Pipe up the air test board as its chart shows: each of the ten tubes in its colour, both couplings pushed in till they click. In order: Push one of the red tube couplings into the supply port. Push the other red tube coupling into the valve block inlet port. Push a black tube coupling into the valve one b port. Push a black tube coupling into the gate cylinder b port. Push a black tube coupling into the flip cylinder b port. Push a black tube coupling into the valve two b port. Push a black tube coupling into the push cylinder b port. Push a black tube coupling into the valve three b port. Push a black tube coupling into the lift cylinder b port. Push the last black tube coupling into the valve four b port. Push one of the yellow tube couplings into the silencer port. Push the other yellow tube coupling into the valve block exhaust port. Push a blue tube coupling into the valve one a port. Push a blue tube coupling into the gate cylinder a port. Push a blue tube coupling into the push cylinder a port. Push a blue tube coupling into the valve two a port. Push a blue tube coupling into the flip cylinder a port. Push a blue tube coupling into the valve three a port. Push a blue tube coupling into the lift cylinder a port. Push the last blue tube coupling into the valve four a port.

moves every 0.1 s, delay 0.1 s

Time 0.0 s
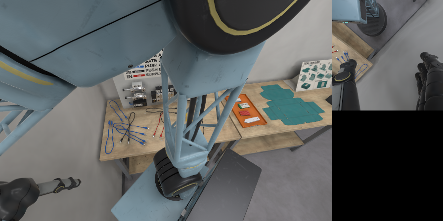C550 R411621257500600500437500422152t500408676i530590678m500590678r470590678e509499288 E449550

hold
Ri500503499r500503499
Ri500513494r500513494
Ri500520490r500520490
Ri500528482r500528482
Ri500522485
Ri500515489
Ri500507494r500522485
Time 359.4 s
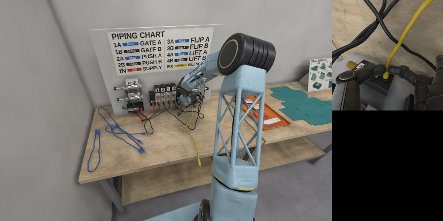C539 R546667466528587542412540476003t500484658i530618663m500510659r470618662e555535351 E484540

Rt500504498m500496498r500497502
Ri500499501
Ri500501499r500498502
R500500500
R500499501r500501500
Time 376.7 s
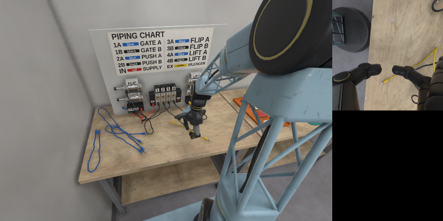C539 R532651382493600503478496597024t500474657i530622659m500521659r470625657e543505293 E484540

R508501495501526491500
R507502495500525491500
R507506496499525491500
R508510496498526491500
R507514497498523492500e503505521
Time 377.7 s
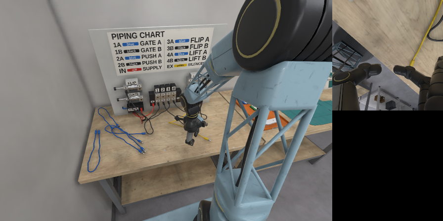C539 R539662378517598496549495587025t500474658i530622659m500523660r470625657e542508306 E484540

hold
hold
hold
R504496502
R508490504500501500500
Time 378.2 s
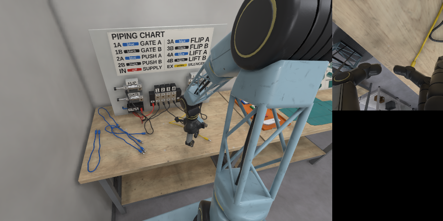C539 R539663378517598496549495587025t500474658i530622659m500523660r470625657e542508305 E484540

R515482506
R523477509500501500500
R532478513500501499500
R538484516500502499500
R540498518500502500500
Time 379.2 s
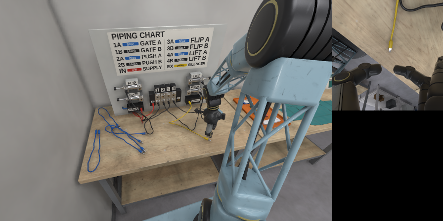C539 R569661391517598494553496585025t500474658i530622659m500523660r470625657e551512313 E484540

hold
R501502500
hold
hold
R496504503500501499500
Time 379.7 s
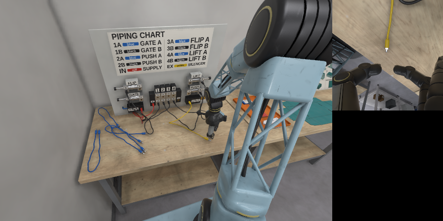C539 R571663392518598495553495585025t500474658i530622659m500523660r470625657e552512315 E484540

R491509505500502497500
R486516509500502495500
R483520511500501494500e493510525
R485517510500501495500
R489512507500501497500
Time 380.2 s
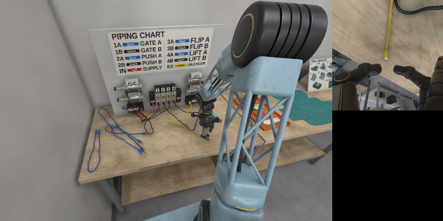C539 R565671396525597494555491583025t500474658i530622659m500523660r470625657e549517325 E484540

R494506503500501498500
hold
hold
hold
R500505500498500496500
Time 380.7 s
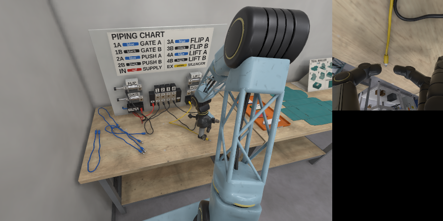C539 R563673397527596494556490582025t500474658i530622659m500523660r470625657e547518327 E484540

R500511500495500492500
R498517500493501490500
R499519500493501490500
R499515500495500493500
R499509500
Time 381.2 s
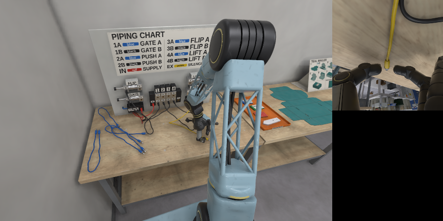C539 R563681397541590483555490583025t500474658i530622659m500523660r470625657e541525340 E484540

R500505499
R500504500
R500503500
hold
hold
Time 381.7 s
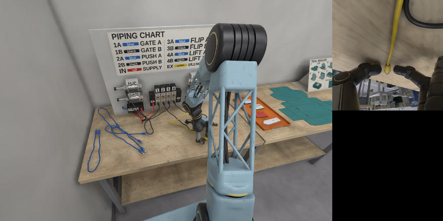C539 R563683397541590483555490583025t500474658i530622659m500523660r470625657e541526342 E484540

Rt500502500i500503498m500499500
Rt500505500m500495500
R500500500
Rt500504500m500495500
Rt500503500m500495500
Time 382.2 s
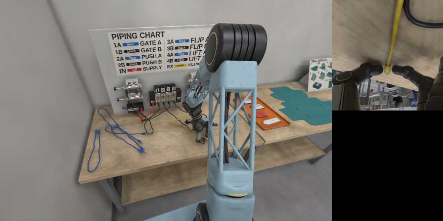C539 R563683397541590483555490583017t500479658i530624657m500519660r470625657e541526342 E484540

Rt500503500m500495500
Rt500503500m500495500
Rt500504500m500495500
Rt500504500m500495500
Rt500504499m500499500
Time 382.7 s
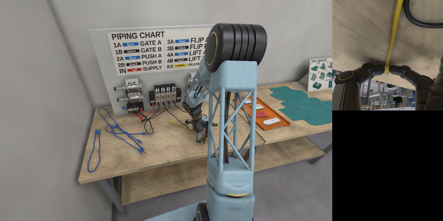C539 R563683397541590483555490583007t500482658i530625657m500513660r470625657e541526342 E484540

Rt500505497i500497503m500491495r500498502
R500501500t500511493i500493506m500481488r500495505
Rt500515489i500493506m500473481r500491507
Ri500492506r500491507
R500502500t500517489i500492506m500472481r500492506
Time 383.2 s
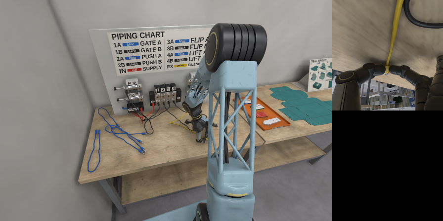C539 R563683397541590483555490583006t500483658i530618663m500513660r470617664e541526342 E484540

Ri500492506r500492505
R500503500i500492505r500492505
Ri500492505r500492505
Ri500492505r500492505
R500504500i500492505r500492505
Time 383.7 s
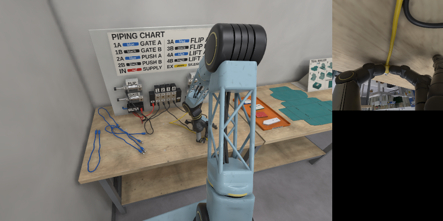C539 R563683397541590484555489583006t500483658i530612666m500513660r470605671e540526342 E484540

Ri500492505r500492504
hold
hold
R500502500i500492505r500496501
R500500500
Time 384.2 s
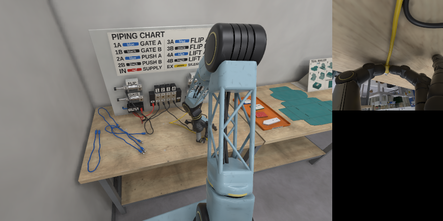C539 R563683397542590484555489583006t500483658i530611667m500512660r470596675e540526342 E484540

R500493500
R500484499i500492505
R500473499t500516489i500492505m500474482r500500501
R500464500t500513492i500491504m500479487r500497502
R500455501t500510494i500491504m500484490r500496502
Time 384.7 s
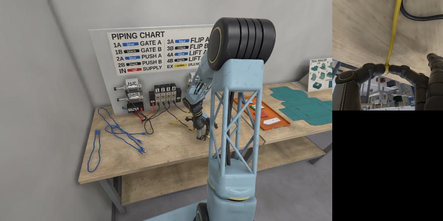C539 R563671397541590484555490583006t500483659i530600674m500512661r470594677e541521334 E484540

R500450500t500511493m500482489r500498501e504482467
R500447500t500513492i500496502m500479487r500501500
R501446500499499500500t500514491i500498501m500477485r500502499
R500445501t500516489m500475482r500502499
R499447501500499500500t500518488i500501500m500473480
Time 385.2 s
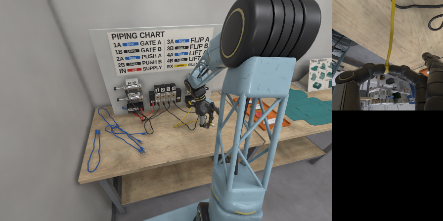C539 R563642397541590484554490584006t500483659i530593677m500512661r470593677e541512315 E484540

R497452503500494499500
R494459506500488499500
R489471511502478499500
R485482515504468499500
R481492518505460500500t500516489i500499500m500475482
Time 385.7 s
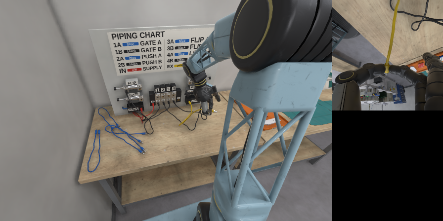C539 R558623402544590502524486596006t500483659i530595677m500512660r470594677e539506299 E484540

R480498520505456501500t500518488m500473480
R482500518505460502500
R485500516504465503500i500501500
R487501514504468503500
R489501513503473503500
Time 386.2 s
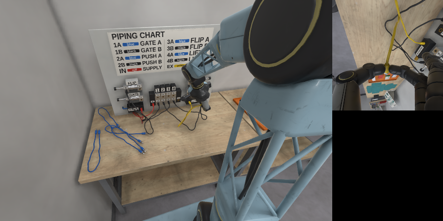C539 R549623412528589536456479587006t500483659i530595676m500512660r470594677e539504287 E484540

R491500510502478503500
R492501510502481503500
R493501510502481503500
R493501509502481503500
R493501509501481503500
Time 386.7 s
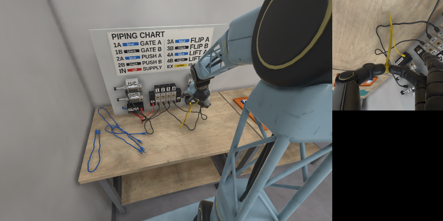C539 R544622418508589546427474563006t500483659i530595677m500512660r470594677e540504286 E484540

R493501509501482503500
R493500510501482503500e509501508
R493500510501482503500
R492500511501479503500
R492501512500478503500
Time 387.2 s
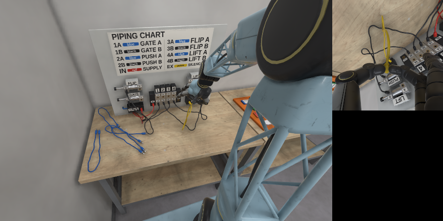C539 R539623423489588546411470535006t500483659i530595677m500512660r470594677e544505290 E484540

R491500512500478503500
R491501513500477504500
R491502514499476504500
R489509517499474504500
R488518520499473504500
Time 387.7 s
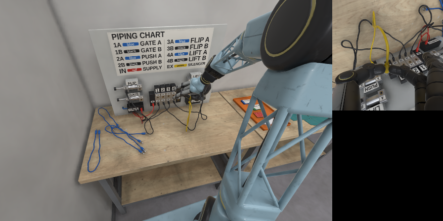C539 R533624430465587535406466493006t500483659i530595677m500512660r470594677e554509305 E484540

R490530520499479503500
R493540517499487502500
R494546514500493501500
R495548515
R496543519
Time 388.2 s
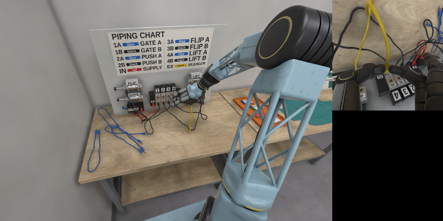C539 R529646439456586524412462472006t500483659i530595677m500512660r470594677e567521327 E484540

R495536522500500500500
R495526525
R494517528
R495510525
R496507520
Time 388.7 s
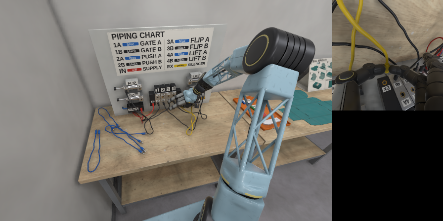C539 R526659453455586523412462471006t500483659i530595677m500512660r470594677e569532343 E484540

R498503513
R498500506
R499499502t500515490i500499500m500476484r500499500
Rt500513492i500497501m500480488r500496502
Rt500510494i500497501m500485492
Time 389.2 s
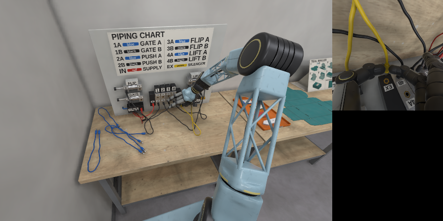C539 R525660457455586524412462471006t500483659i530594677m500512660r470593677e569534346 E484540

R500500500r500499501
Ri500500499r500502499
R500498502501500501500
R500494505502501502500
R500493506
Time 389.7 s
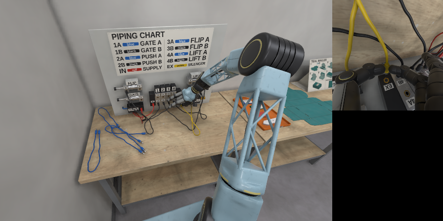C539 R525659458454585526412462471006t500483659i530592677m500512661r470593677e570534346 E484540

R499493506501501501500i500502500r500501499
R498497506501500501500
R499500504
hold
R499499501
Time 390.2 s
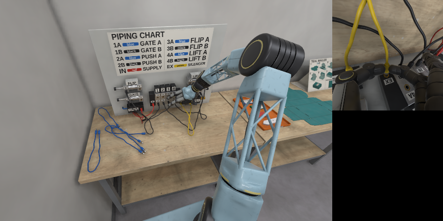C539 R524657460453584527413461471006t500483659i530595676m500512661r470594676e570535346 E484540

hold
hold
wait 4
R500501501
R499502503
R499502503
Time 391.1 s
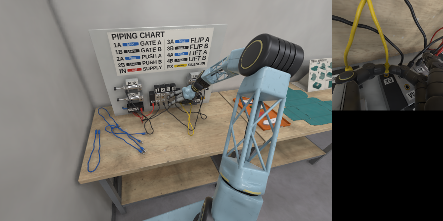C539 R524657461453584527413461471006t500483659i530595676m500512661r470594676e570535347 E484540

R499501503
R499500503
R499500504
R499500505
R499499506t500512493m500482489r500501500
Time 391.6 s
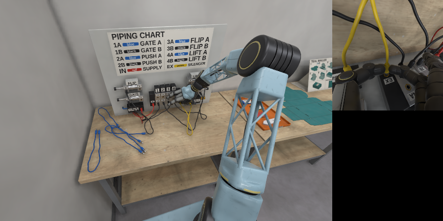C539 R524658463453584526413461471006t500483659i530595676m500512661r470594676e570536349 E484540

Rt500513492m500480487
Rt500515491m500477485
Rt500517489m500475483
Rt500518488m500473481
Rt500519488m500471480
R499499505
hold
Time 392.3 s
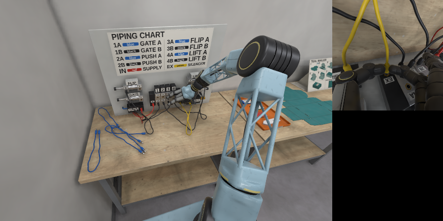C539 R524657463453584526413461470006t500483659i530595676m500512661r470594676e570537349 E484540

R498499506
Rt500515491m500477485
R499500504t500505497m500492496
R500501502t500499500m500499500
R499503499500502500500m500501500
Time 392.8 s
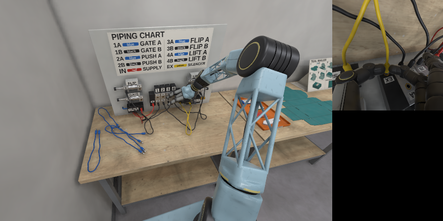C539 R524657463453584526413461469006t500483659i530595676m500512661r470594676e570537349 E484540

R498505496500501500500m500501500
R497507493500500500500
R498506492500499500500t500497500m500502500r500499500
R498504494t500494500i500506497m500507500r500505498
Rt500494499i500519489m500506499r500516492
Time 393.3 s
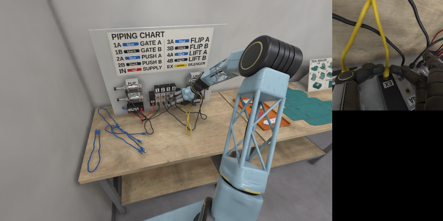C539 R523660461453584527413461468010t500480659i530595676m500514661r470594676e571536348 E484540

Rt500497499i500523486m500504499r500517491
Rt500505499i500528480m500496499r500525483
Rt500508499i500516488m500494499
Rt500507500
Rt500500499i500500499m500495500
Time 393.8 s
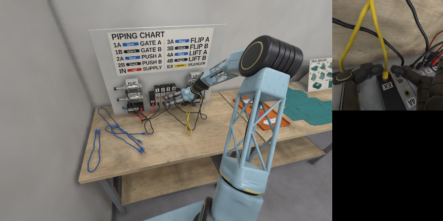C539 R523660460453584527413461468010t500481658i530625656m500515660r470623659e571536348 E484540

Rt500498500i500499501m500495500
Rm500495500
Rt500502499m500497498r500501499
Rt500508496i500496504m500492494r500497502
Rt500509495i500491508m500490493r500493506
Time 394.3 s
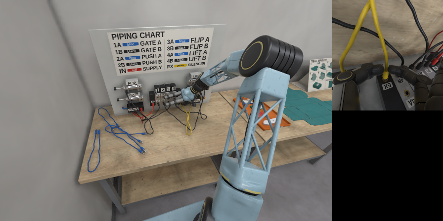C539 R523660460453584527413461468006t500481658i530625657m500510660r470623658e571536348 E484540

Rt500509496i500491508m500488493r500491508
Ri500491507r500492506
Rt500509496i500491507m500487493r500494505
Rr500494504
Rt500510495i500497502m500486492
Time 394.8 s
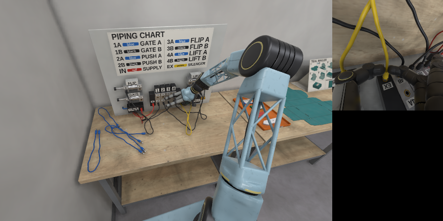C539 R523660460453584527413461468003t500483657i530610669m500509659r470611668e571536348 E484540

R500499501m500485492r500498501
R499498502t500510495m500485491
R499498503t500511494i500499501m500483490r500504497
R499498504t500513493i500498501m500480488
R498498506t500515492i500499501m500478486
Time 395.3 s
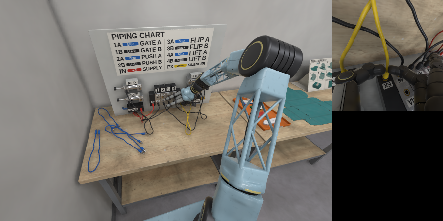C539 R523660461453584526413461468003t500483657i530609670m500509659r470603673e571536348 E484540

R498498507t500516491m500476484
R498499508t500517490i500503498m500475483
R498500509
R497500509
R497499509500499500500
